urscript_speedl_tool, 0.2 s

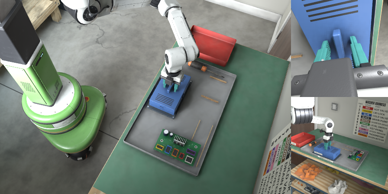R 116 1108 710, 0 100 0, -90 0 44, 45. Base. Camera 1187, -1 86 51, 100 1 0

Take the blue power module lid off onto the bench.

speedl(in_tool([-0.001, -0.002, 0.002, 0.00, 0.00, 0.00]), a=5)
rq_move(242)
set_base([0.000, 0.000, 0.00])
